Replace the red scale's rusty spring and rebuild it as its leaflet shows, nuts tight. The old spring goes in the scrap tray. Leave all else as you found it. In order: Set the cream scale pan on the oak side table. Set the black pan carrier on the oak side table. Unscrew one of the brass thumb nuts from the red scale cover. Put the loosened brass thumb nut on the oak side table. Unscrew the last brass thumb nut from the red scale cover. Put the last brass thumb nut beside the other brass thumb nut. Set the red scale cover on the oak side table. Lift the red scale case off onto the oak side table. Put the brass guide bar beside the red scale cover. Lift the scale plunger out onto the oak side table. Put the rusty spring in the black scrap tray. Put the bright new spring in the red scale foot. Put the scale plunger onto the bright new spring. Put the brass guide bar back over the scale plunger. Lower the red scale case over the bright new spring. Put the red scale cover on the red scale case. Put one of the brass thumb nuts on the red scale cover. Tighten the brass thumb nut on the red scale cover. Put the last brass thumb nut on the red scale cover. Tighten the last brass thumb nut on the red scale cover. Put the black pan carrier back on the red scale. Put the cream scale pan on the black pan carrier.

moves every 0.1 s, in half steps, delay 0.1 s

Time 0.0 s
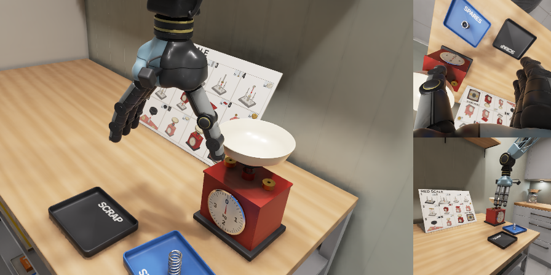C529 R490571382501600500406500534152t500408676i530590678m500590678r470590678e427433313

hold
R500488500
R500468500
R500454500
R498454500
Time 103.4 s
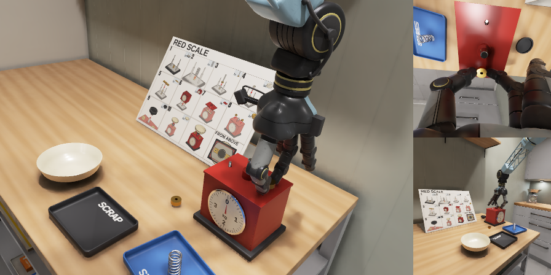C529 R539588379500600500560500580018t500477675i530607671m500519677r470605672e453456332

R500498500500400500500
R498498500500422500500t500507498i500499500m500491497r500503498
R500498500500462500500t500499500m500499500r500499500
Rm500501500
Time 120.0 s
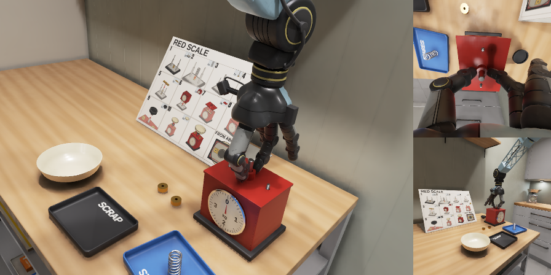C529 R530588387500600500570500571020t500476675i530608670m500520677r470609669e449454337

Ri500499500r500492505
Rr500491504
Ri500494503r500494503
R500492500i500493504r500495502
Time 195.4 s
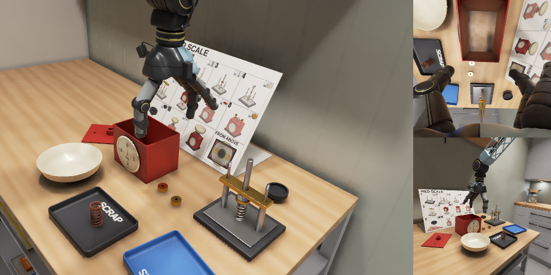C529 R483585428501600502570498571124t500425676i530625657m500573678r470625656e427447353

R443516550
R469506527500500500500
R489502509
hold
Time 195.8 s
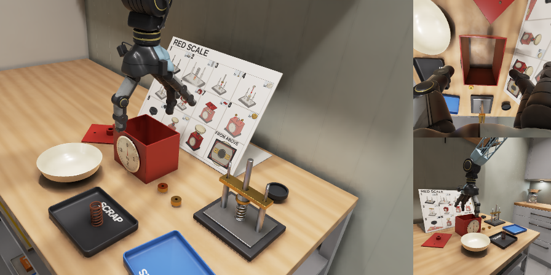C529 R471589439501600501569498572125t500425676i530625657m500573678r470625656e422449360

hold
R500522500
R500546500
R500558500
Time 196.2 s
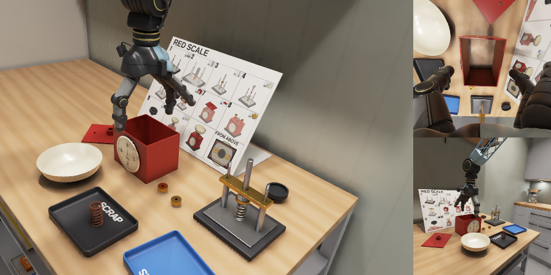C529 R471590439501600502569498572125t500425676i530625657m500573678r470625656e423450360

R500548500t500502500m500499500
R500536498t500506500m500495500
R500526498t500509500m500492500
R500514498t500511500m500489500
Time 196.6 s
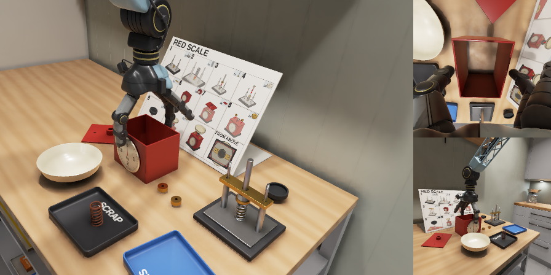C529 R471601439501600501569498572122t500426676i530625657m500572678r470625656e426455364

Rm500489500
Rt500497500m500498500r500499501
Rt500503501i500495504m500490501r500495504
Rt500512501i500493506m500478500r500493506
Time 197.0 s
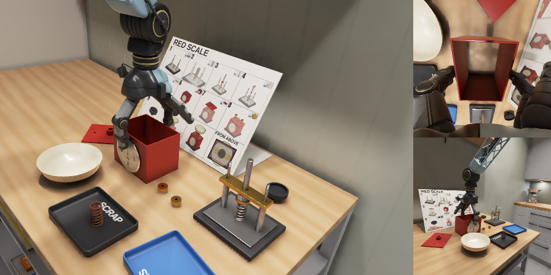C529 R471602439501600501569498572107t500432676i530625657m500563678r470625657e426455365

R500500500t500518501i500493506m500470499r500493506
R500496500i500492506r500492506
R500480498t500523499i500492506m500467496r500492506e501490488
R504460496i500492506r500492506
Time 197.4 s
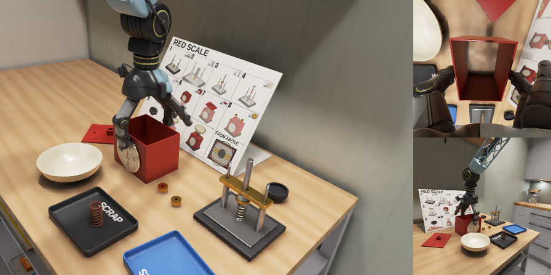C529 R471602439501600501569498572104t500432677i530617663m500560679r470617663e426455365

R518444484i500492505r500492505
R535436470i500492505m500467496r500492505
R553432452i500492505r500492505
R565426443i500492505r500492505
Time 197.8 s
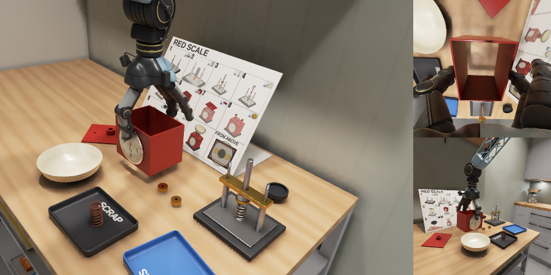C529 R475593436501600502569498572103t500434676i530607670m500560679r470607670e426451359

R568426439i500493504r500492504
R568426439
R570428439
R570428439i500498500r500497501
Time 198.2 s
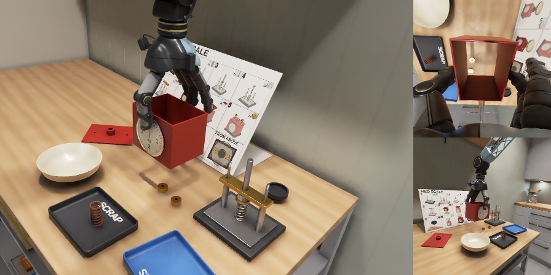C529 R488579424501600502569498572103t500434676i530599675m500560679r470598675e427445348

R570428439
R568428439t500521500i500498501
R568432441i500498501
R565442443
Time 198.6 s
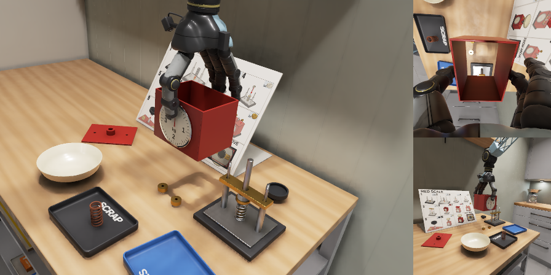C529 R503564411501600502569498572103t500434676i530597675m500560679r470595676e428441339

R557460450
R552478454
R559492448
R574496436
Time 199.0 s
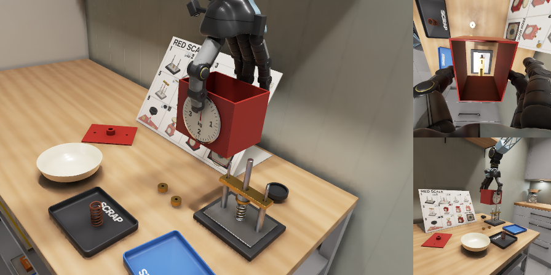C529 R515555401501600502569498572104t500433676i530595676m500560678r470595676e431440334

R572498434
R557496448e532512479
R529496473
R511496491
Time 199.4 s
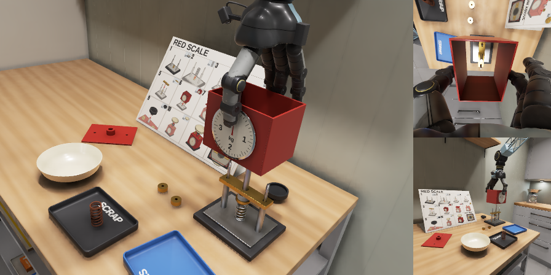C529 R529555388501600501569498572104t500433676i530595676m500560678r470595676e438443330

hold
hold
hold
R498516498
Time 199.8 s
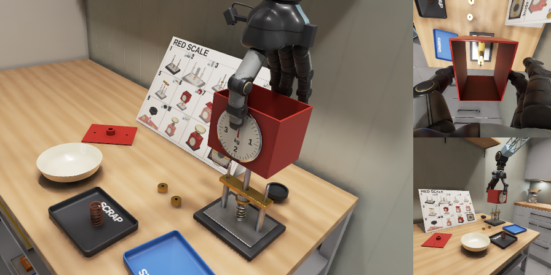C529 R530555387501600501569498572104t500433676i530595676m500560678r470595676e438443329

R498536498502500498500
R498558498
R500566498
R498576500
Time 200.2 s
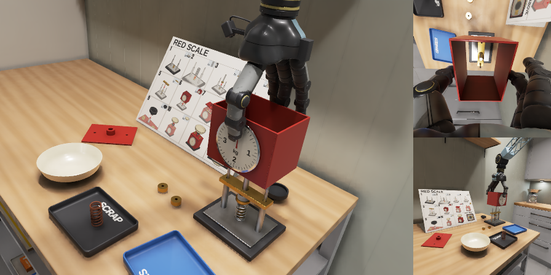C529 R530564387502600502569497572104t500433676i530595676m500560678r470595676e441445330

R500578500
R498576500
R500574500
R498572500
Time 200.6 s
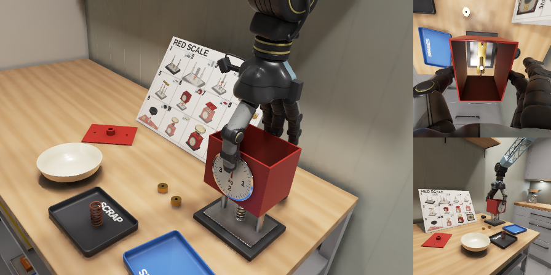C529 R530579387502600502569497572104t500433676i530595676m500560678r470595676e445449333

R498566498
R498548500
R500530500
R500520500
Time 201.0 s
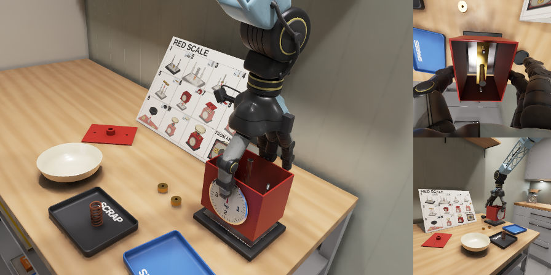C529 R530593387502600502569497572104t500433676i530595676m500560678r470595676e450455335

R498518498
R498518500
R500518500
R500510500
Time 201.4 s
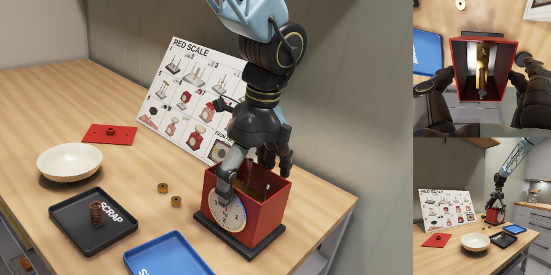C529 R530597387502600502569497572104t500433676i530595676m500560678r470595676e452457336

hold
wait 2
R498502500t500512501m500483500
Rt500500499m500500501
Rt500499500m500501500
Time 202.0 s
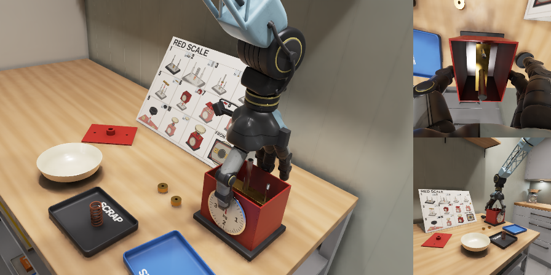C529 R530599387502600502569497572104t500433676i530595676m500560678r470595676e452457337

R500502500
Rt500499501m500499500
Rt500499501m500501500
Rt500495501i500502499m500505500r500502499
Rt500491501i500515492m500510500r500515492
R500486500t500492500i500517491m500510500r500517491
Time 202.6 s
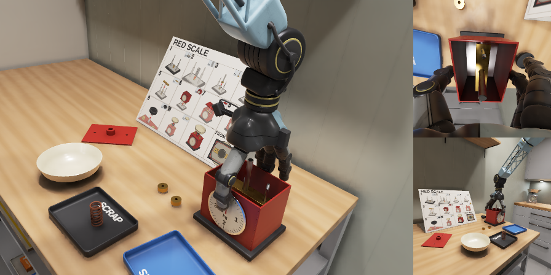C529 R530599387502600502569497572113t500428677i530596676m500565679r470596676e452458337

R500458500i500516490r500516490
R500424500t500498499i500515489r500516489
R500402500t500500499i500513490r500513490
R496402502i500510492r500510492
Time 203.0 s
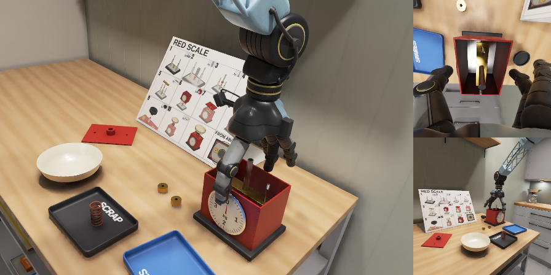C529 R530591387502600502569497572128t500422677i530614665m500573679r470614665e449454335

R493418507t500502500
R482446518500496500500t500502500i500503498m500498500r500503497
R463482536498490502500t500505500m500495500
R447510552498484502500t500508500m500491500
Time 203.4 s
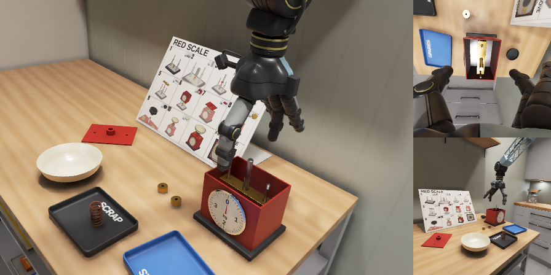C529 R528574389503600503569496573127t500423676i530624657m500573679r470621660e442447333

R433528567498482500500t500511500m500489500
R427532572500482500500t500510500m500489500e485502528
R421532574500482500500t500508500m500489500e487504529
R423532574500480500500t500506500m500489500
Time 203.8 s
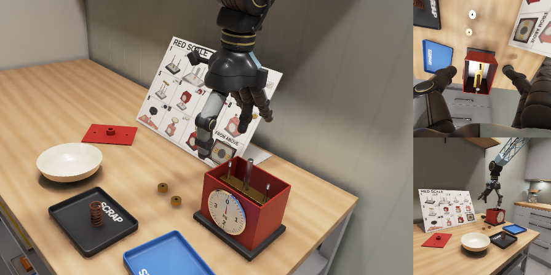C529 R515578401502600502560497580106t500432676i530623659m500562678r470621661e439447338

R421534574500480500500t500506500m500489500
R421534576500482500500t500508500m500489500
R425532574498482500500t500509500m500488500
R425532574498480502500t500509500m500488500
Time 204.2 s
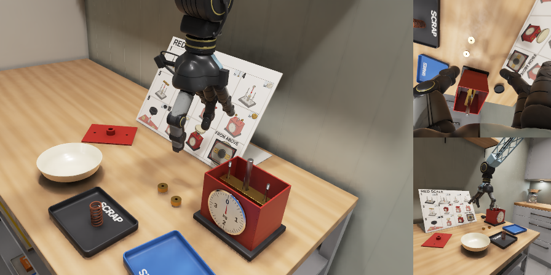C529 R498586418502600502547498588084t500440676i530623659m500547678r470621661e435449348

R423532574500480502500t500509500m500488500
R423534574500482500500t500509500m500488500
R421532574500482500500t500510500m500494500
R421532574500482500500t500511500m500494500
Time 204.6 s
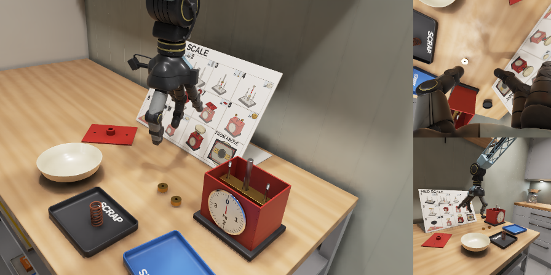C529 R484592432501600501536499593063t500449676i530623659m500535679r470621661e433452355

R425532574500480500500t500512500m500496500
R425532574500480500500t500512500
R423534574500480500500t500512500
R423532574502482500500t500504499i500501499m500492498r500503497
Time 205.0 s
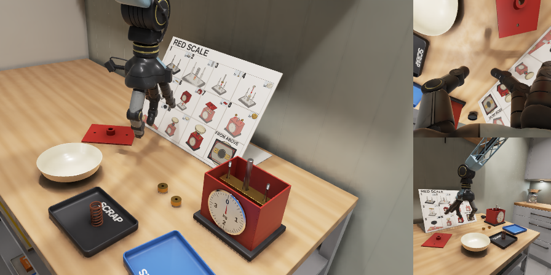C529 R468599447501600500523500597045t500461676i530623659m500529678r470621661e429457365

R423532574502482500500t500501500i500502498m500499500r500504496
R423534574500482502500t500503500
R423534576500480502500i500503497
R429530570500482500500m500502500e483540546
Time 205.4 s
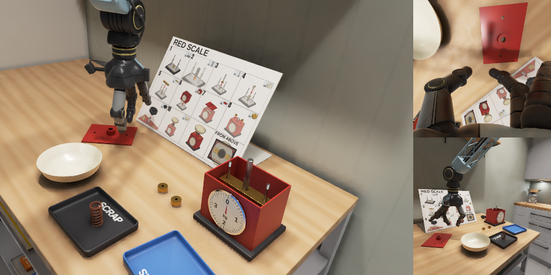C529 R452606462500600500510500600037t500466676i530622659m500526678r470620661e424464376

R439524556500486500500
R460518538502490500500
R482508518
R494500505
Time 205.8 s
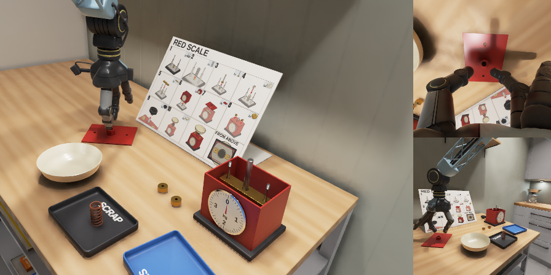C529 R440611474500600499499501600035t500469676i530622659m500528678r470620661e421472384

hold
R500500500500500500500
R500500500
hold
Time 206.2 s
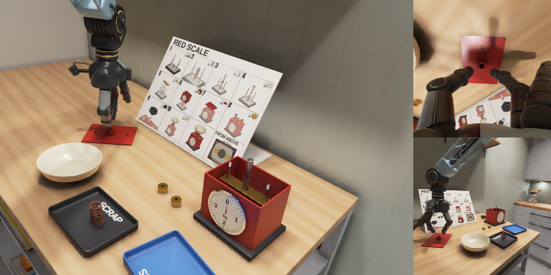C529 R439611475500600500498500600035t500469676i530622659m500528678r470620661e420472385

R502510500
R500530500
R500542500t500504500i500502498m500497500
R500538500t500507500m500493500
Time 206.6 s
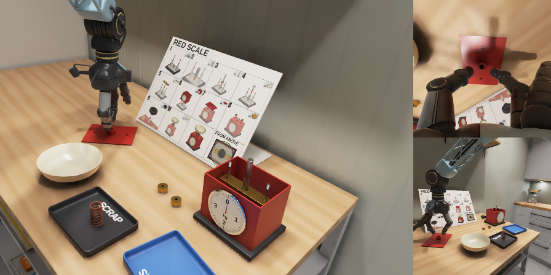C529 R439614475500600500498500600035t500469676i530622659m500528678r470620661e421473386

R500524498t500510500m500490500
R500510500500498500500t500502500i500503497m500498500
R500502500t500505498i500502498m500493497r500503497
Rt500510496i500499501m500486494r500499500
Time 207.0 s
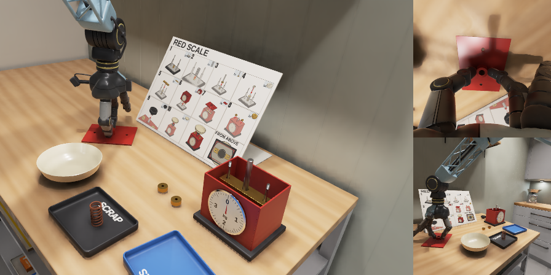C529 R439619475500600500498500600023t500475676i530621660m500522678r470620661e421476388

Rt500514494i500495504m500479491r500496504
Ri500493506r500494505
Rt500514495i500492506r500494504
R500490500i500493505r500494504
